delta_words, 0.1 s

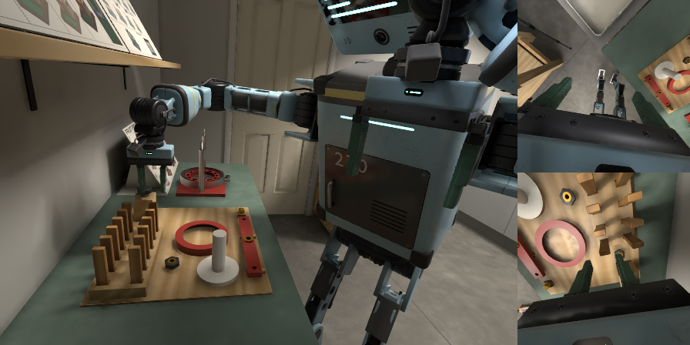R -270 320 703, 0 100 0, -99 0 -16, 42. L 186 111 323, 0 100 0, -69 0 72, 110. Base. Camera 494, 3 34 94, 100 -8 0

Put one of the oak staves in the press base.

R down 13 tipaway 0 L away 1
